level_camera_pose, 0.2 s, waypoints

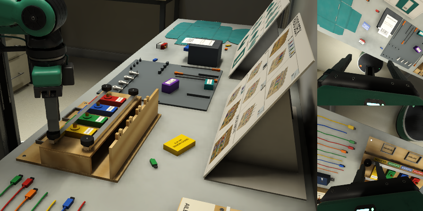R -195 335 623, 0 100 0, -21 0 98, 32. L 35 112 1408, 0 100 0, 0 0 -100, 110. Base. Camera 431, 1 43 90, 100 -3 0
R451584406500600500479500598032 L509528602500600500500500400110 B500500500

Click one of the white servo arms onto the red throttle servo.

R453581416500600500453500588032
